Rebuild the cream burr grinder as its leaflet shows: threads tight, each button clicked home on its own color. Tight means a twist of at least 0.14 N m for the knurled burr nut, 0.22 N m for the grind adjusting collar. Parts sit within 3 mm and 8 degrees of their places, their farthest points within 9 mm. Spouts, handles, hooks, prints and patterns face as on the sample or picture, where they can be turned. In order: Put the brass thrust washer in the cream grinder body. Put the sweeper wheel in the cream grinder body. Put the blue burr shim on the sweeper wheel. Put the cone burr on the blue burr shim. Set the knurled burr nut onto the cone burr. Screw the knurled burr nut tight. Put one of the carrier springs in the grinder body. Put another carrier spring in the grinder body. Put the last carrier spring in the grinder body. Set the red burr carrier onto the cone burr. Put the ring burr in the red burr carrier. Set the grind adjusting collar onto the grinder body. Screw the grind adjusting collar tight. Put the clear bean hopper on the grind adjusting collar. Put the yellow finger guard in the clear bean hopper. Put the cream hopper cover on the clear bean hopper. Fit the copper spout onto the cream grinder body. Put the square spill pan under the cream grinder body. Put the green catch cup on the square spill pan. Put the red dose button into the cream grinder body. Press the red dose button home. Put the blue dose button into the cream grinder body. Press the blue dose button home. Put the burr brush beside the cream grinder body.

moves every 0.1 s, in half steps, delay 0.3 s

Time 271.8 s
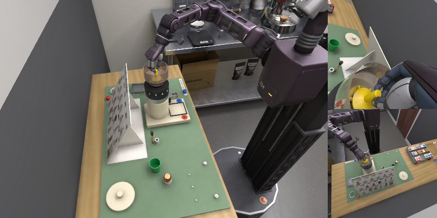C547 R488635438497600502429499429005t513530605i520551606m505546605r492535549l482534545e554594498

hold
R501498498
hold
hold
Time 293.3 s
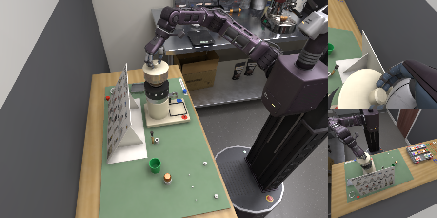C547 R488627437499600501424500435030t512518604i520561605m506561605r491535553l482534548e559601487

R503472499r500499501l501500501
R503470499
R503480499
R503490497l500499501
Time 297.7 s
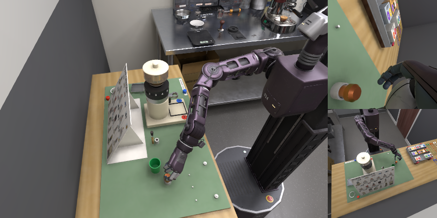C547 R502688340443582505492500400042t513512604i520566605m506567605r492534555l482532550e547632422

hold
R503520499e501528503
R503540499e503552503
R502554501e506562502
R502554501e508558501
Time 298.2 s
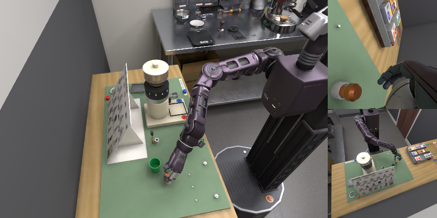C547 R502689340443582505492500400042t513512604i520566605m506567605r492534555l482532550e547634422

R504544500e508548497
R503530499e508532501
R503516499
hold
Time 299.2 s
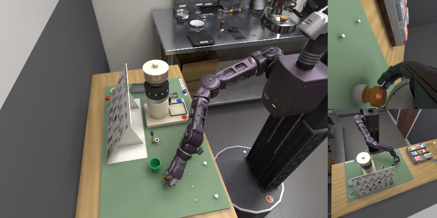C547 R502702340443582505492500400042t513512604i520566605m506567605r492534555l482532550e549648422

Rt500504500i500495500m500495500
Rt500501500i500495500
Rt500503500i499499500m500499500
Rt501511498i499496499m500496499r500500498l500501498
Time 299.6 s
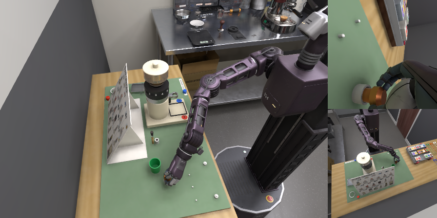C547 R502702340443582505492500400030t513518605i520560605m506561605r492534555l482532550e549648422

Rt501518495i499493498m499494497l501500498
Rt501518495i499492498m499492497r500500497l501500498
Rt501519495i499490498m500490497l501500498
Rt501517495m500490497r500500498
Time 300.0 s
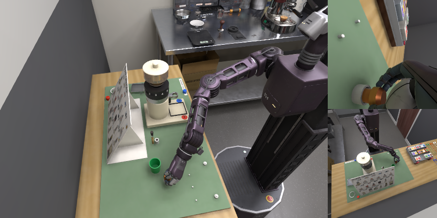C547 R502702340443582505492500400028t513519605i520559605m506560605r492534554l482533549e549648422

Rr500500498l500500498
Ri499490497r500500498l500500498
hold
R502496501t501518495r500500498l500501498
R502486501e498502504
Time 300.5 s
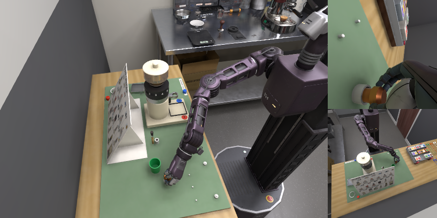C547 R502702340443582505492500400026t513520604i520558606m505559605r492533551l482533546e549648422

R502472501e498502510
R504456506r500501499l500501499e494500519
R504444515500502500500e489492526
R507440535
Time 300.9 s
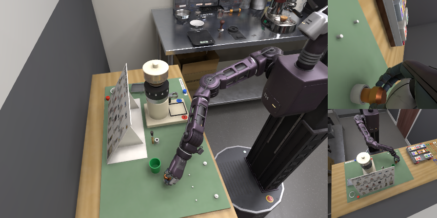C547 R502700340443582505492500400026t513520604i520558605m505559605r492533549l482534544e549648423

R509442556500504500500
R513444577500506500500r500501499l500501499
R516444590500506500500
R517444598500508500500
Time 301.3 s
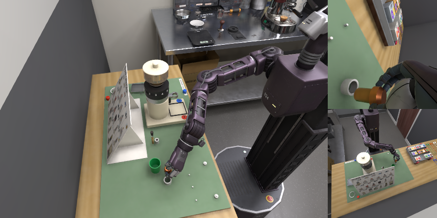C547 R503688347443582505491500400026t513520604i521558605m505559605r492534548l482535544e546645432

R518444601500508500500
R518448601501508498500r499501499e500464598
R518450601501510498500
R517450603501510498500
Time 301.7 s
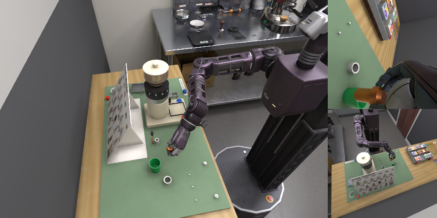C547 R506677366443581508486499401026t513520604i521558605m505559605r492535547l482536543e543640452

R517450603500510500500
R516454605501510498500
R516458605501510498500
R514462606503510499500
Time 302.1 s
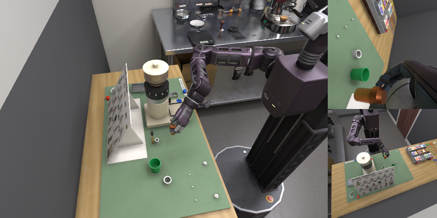C547 R509667387443582511480499402026t513520604i521558605m505559605r491536547l481536543e546634471

R513464608502508501500e551476596
R510470609500508500500
R508476610501508498500
R501484609501508498500
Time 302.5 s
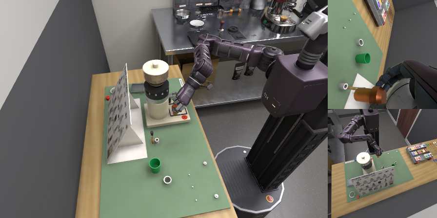C547 R512659409444582515474499404026t513520604i521558605m505559605r491536547l481536543e554629490

R497492603500508500500
R497502588
R496510570
R495518542501502498500
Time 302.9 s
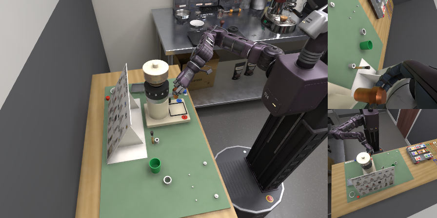C547 R512656431445582517469499405026t513520604i521558605m505559605r491536547l481536543e567628506

R497524518
R499520502
R501510498
hold
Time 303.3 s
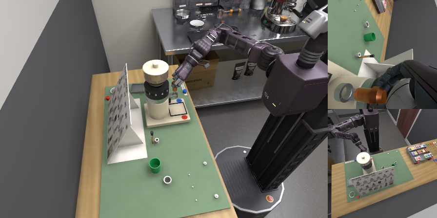C547 R512659441446582518467499406026t513520604i521558605m505559605r491536547l481536543e574630512

hold
hold
hold
R502500496
hold
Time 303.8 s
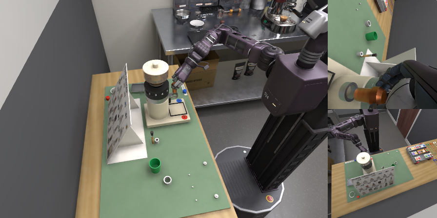C547 R511661441446582518467499406026t513520604i521558605m505559605r491536547l481536543e575631512

R502500496
R502498496
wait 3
R501502498t503518495i498490498
R502506496
R503510497501500498500
R503512497
R503512499501500498500
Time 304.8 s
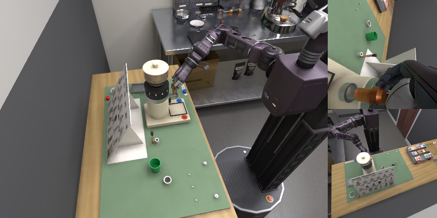C547 R511661441446582518467499406026t513520604i520558605m505559605r491536547l481536543e574631512

R503510499
R503510499t500518495
R501510498
R501512498
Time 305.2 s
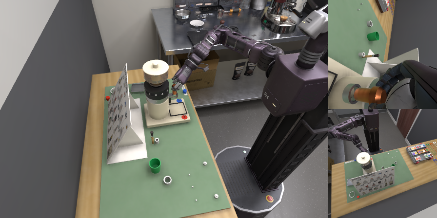C547 R512664441447583519467500406026t514519604i520558606m505559605r491536547l481536543e574632512

R502512496
R501512498
R501510498
R503510499
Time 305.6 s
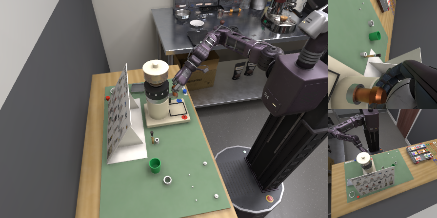C547 R512667441447583519467500406026t513520604i520558606m505559605r491536547l481536543e574633512

R503512499
R501512498
R501510498
R502510496
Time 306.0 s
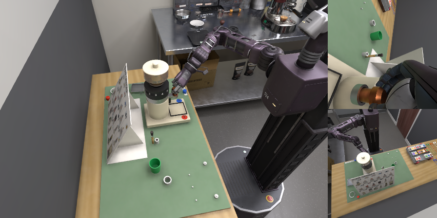C547 R512669441447583519467500406026t513520604i520558606m505559605r491536547l481536543e574633512

R503512499
R503512499
R503512499
R502510496
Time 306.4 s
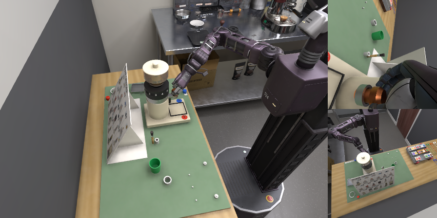C547 R512671441447583518467500406026t513520604i520558606m505559605r491536547l481536543e574634512

R501506498
R501502498
hold
hold
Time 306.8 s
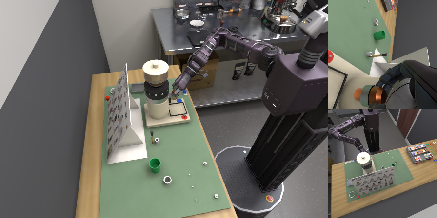C547 R512673441447583518467500406026t513520604i520558606m505559605r491536547l481536543e574635512

Rt500510498i499494499m500495499
Rt500501500i500499500m500499500
Rt500498500i500502500m500502500
Rt500496500i500504500m500504500
Rt500495500i500507500m500506500r500500501l500500501
Ri500507500r500499503l500499502
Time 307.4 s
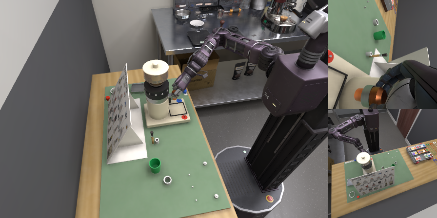C547 R512673441447583518467500406028t513518605i520559606m505559605r491536547l481536543e575635512

Rt500498500i500503500m500502500r500498506l501498505
Rr500500504l500499503
R501498498r500500502l501499504
Ri500499500r500500502l501499503
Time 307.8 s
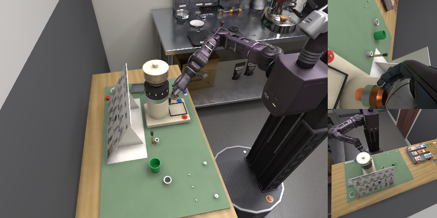C547 R512674441447583519467500406040t512513605i520566606m505565606r491535549l481535544e574635512

R501496498
R503496499l500500501
R503494499r500500502l500500501
R502488501
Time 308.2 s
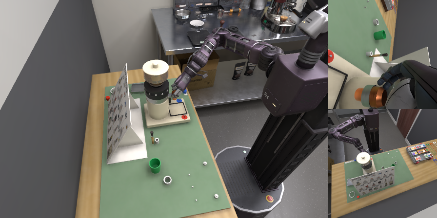C547 R512674441447583519467500406039t512513605i520565606m505565606r491534553l482533549e574635512

R501480498
R501474498
R502476496
R503486499
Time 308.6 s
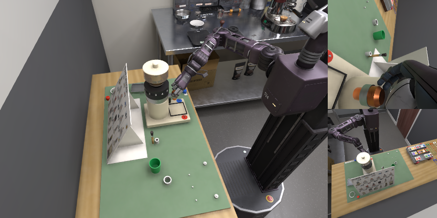C547 R512671441447583519467500406039t512513605i520565606m505565606r491534555l482533550e575634512

hold
R501498498
hold
hold
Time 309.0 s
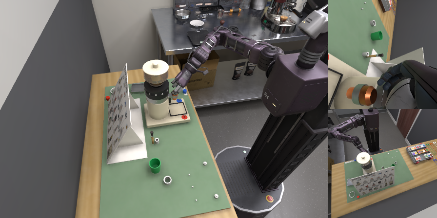C547 R512668441447583519467500406039t512513605i520565606m505565606r491534555l482533550e575633512

hold
R518482503498506499500t500511500i500489500m500489500
R534466512496512500500t500504499i500497499m500498499
R540458524493516501500t501510498i500494498m500495498r500500499l500500498
R530464532493516501500t500504500i500495500m500495500r500499500l501500500
R508476543492516499500t500502501i500497501m500496501
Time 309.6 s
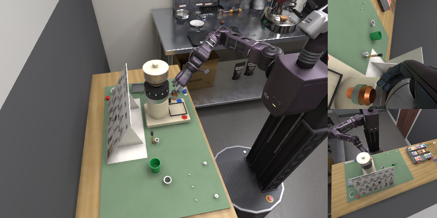C547 R515665442448583519464499407027t513519604i520559606m505559605r491534555l482533550e576632514

R487490551492518499500t500501501i500497501m500496501l500500501
R464504559489524500500t500502500m500498500
R448516560487530501500t501510497i499494498m500495498r500500499l500500499
R437526560485534500500t500503499i500498499m500498499r500501500l501500500
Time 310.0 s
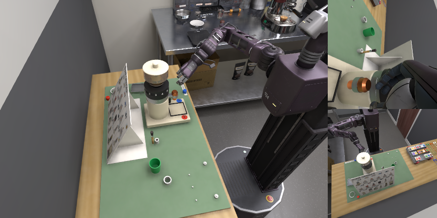C547 R517660451450584520453493412020t513522605i520556606m505556606r491534555l482533550e584631518

R434532557484536502500t499499500i500501500m500501500
R432532552484536502500t499496502m500502501r500500501l500500501
R434532548486534503500
R433532545484534502500e477508488
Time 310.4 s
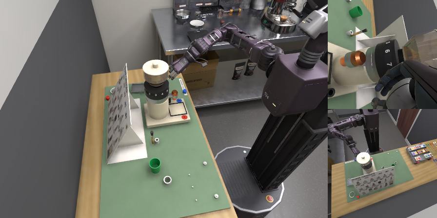C547 R506665463455586522435485426013t513527603i520552605m505553604r491534555l483533550e586633519

R435534546484536502500e472510484
R433534545484536502500e470510483
R433538545484536502500
R430538546484536502500
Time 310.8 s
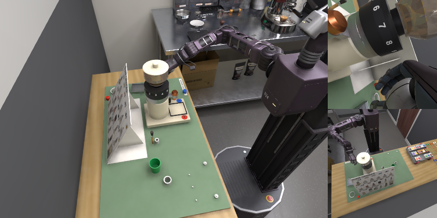C547 R492672473460589522419477446017t512524605i520554605m505554605r491534556l482533550e582635517

R429542548484536502500
R427546549486534503500
R426550551486532503500
R434552543488528502500
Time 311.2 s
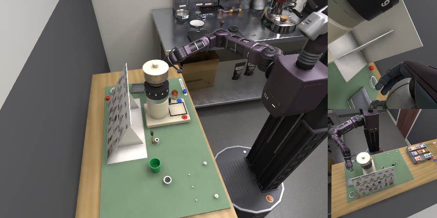C547 R478680483465591521409472471017t512524605i520554605m505554605r491534556l482533551e574638512

R448550534490522502500
R468544519495514502500
R486534507497508501500
R498520499
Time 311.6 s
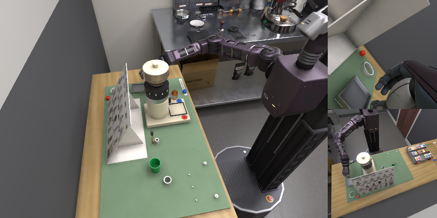C547 R465690493469593520405470492017t512525605i520554605m505554605r491534556l482533551e565644503

R501510498
hold
hold
hold
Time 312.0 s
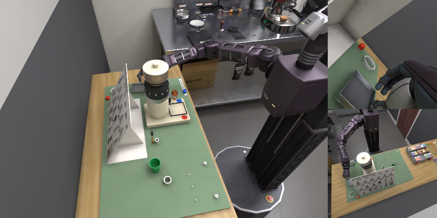C547 R463696494469593520405469495017t512525605i520554605m505554605r491534556l482533551e563647500

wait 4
R505518498
R505540498
R503554497
R503554497
R503544497
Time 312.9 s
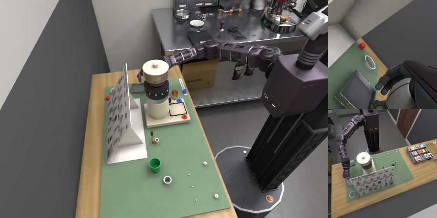C547 R463698494469593520405469495017t512525605i520554605m505554605r491534556l482533551e563649499

R503530497
R503514499
hold
hold
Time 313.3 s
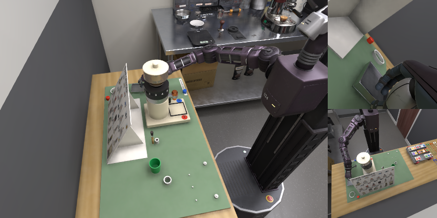C547 R463708494469593520405469495017t512525605i520554605m505554605r491534556l482533551e562653496

hold
Rt500507500i500495500m500495500
hold
Rt500507500i500495500m500495500
Rt500506500i500495500m500495500
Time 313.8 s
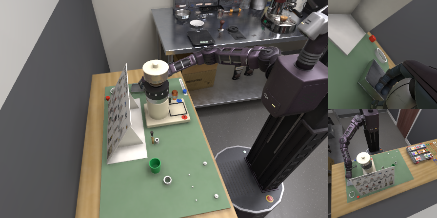C547 R464710494469593520405469495015t512526605i520553605m505553605r491534556l482533551e562654496

Rt500506500i500495500m500495500
Ri500495500m500495500
Rt500504499i500497500m500499499
Rt502519492i498493496m500492495r500500499l500500498
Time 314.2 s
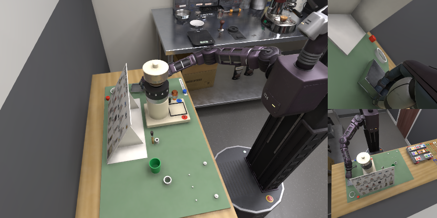C547 R464709494469593520405469495001t512533606i520547606m505547606r491534556l482533551e562654496

Rt504532482i497486493m499486491r500500497
Rt506539473i496481489m498481488l501500498
Rt506537475l501501498
R501494498m498480487r500500498
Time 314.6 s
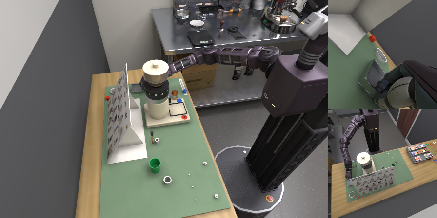C547 R464710494469593520405469495000t512536605i520546605m506547605r491534555l482533549e562654496

R503484499t507536476i496480489r500500498l500500498
R507472499499498502500r500500498l500500498
R525462502499490502500
R544456504500480500500r500500498l500500498
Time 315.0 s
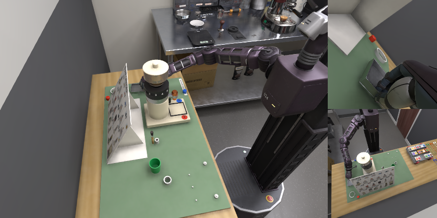C547 R463709494469593520405469495000t512537604i519546605m505547605r492534552l482534547e562653496

R562452503500470500500e551452565
R569452497500464500500
R571458491500460500500r500501498l500501498
R567466485500460500500
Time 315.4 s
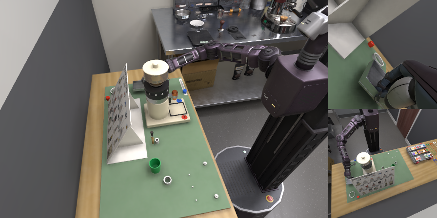C547 R472700494466593515407469481000t512537604i519546605m505547605r492534549l482533545e569647506

R562472481500460500500
R561476478498460499500
R559480475498460499500
R557482472500460500500m499479487r500501499l500501500
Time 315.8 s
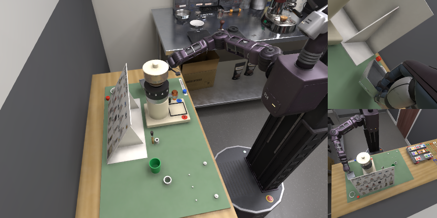C547 R485694492463593506415469456000t512537604i519546605m505547605r492534548l482534543e580639515

R555484469499458502500
R554486466499460502500
R552490466499460502500
R550492465500460500500
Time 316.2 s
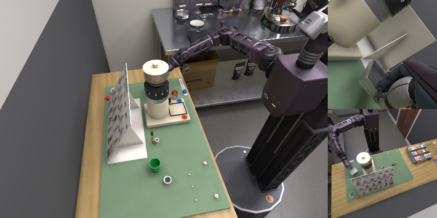C547 R494691487463593497428469438000t512537604i519546605m505547605r492535547l481535543e587637519

R546494463498460499500
R547494461498458499500
R548496459500460500500
R546498459500460500500
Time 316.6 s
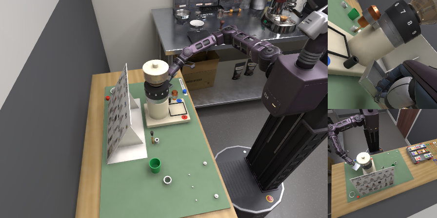C547 R504689480465593487448469420000t512537604i519546605m505547605r492535547l481535543e591637521

R547502457500460500500
R544502453500460500500
R541504450500462500500
R537508444500462500500
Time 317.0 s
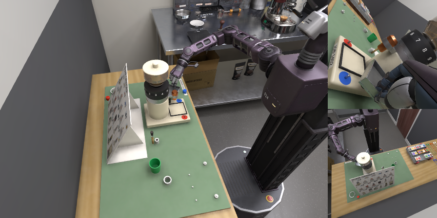C547 R515690471471593477475469408000t512537604i519546605m505547605r492535547l481535543e591637521

R523512440498464499500
R505516441500466500500e452514475
R480518450500470500500t508535477m499479486r500501500
R462518462500474500500
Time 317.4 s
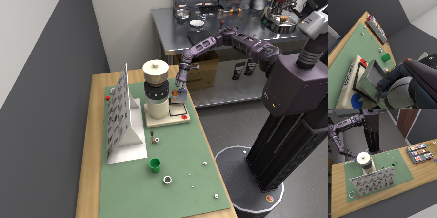C547 R521691461476593470497469405000t512537604i519546605m505547605r492535547l481535543e588639519

R462520477500480500500
R472516488500486500500
R485510494
R493504495500498500500
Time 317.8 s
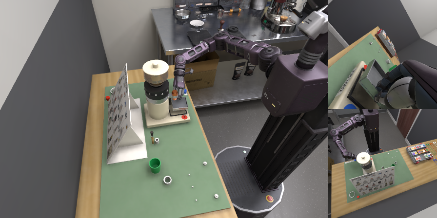C547 R515695453483593466515469406000t512537604i519546605m505547605r492536547l481535543e576643512

R499500497
hold
hold
hold
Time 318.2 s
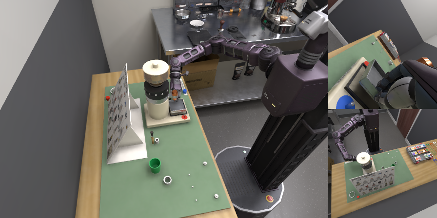C547 R513697453484593466518469407000t512537604i519546605m505547605r492536547l481535543e572645509

hold
R502502501500498500500
R504508502497496501500
R504510502
R504510502497496501500
R502510501
R503510499
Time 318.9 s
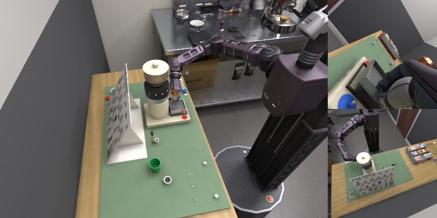C547 R513698453484592465519468407000t512537604i519546605m505547605r492536547l481535543e572646509

R501510498
R501510498
R501510498
hold
